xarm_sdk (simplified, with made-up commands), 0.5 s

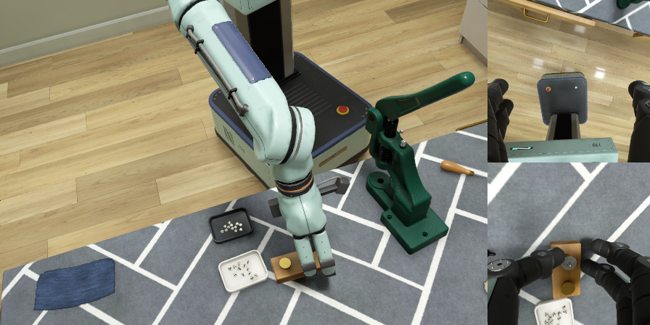R 770 -526 44, 22 1 -98, 89 -42 19, 27, tips 0 -16 173, 15 39 178, -15 27 178. L 525 -86 380, 0 0 -100, 0 -100 0, 152, tips 0 92 177, 15 -91 178, -15 -91 178. Camera 1073 -784 811, -56 28 -78, 57 81 -11
right.set_servo_cartesian([770.3, -525.8, 44.0, 168.7, -6.0, 65.9])
right.set_gripper_position(149)
right.move_thumb(0.0, -16.2, 172.5)
right.move_index(15.2, 38.6, 178.2)
right.move_middle(-15.2, 27.3, 177.9)
left.set_servo_cartesian([525.2, -85.9, 380.4, -180.0, 0.0, 0.0])
left.set_gripper_position(850)
left.move_thumb(0.0, 92.1, 176.5)
left.move_index(15.2, -90.6, 178.0)
left.move_middle(-15.2, -90.6, 178.0)

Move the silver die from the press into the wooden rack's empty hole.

right.set_servo_cartesian([769.9, -525.8, 42.6, 168.8, -6.0, 65.9])
right.set_gripper_position(116)
right.move_thumb(0.0, -11.5, 174.1)
right.move_index(15.2, 39.4, 178.8)
right.move_middle(-15.2, 24.6, 177.9)
left.set_servo_cartesian([525.4, -86.0, 380.3, -180.0, 0.0, 0.0])
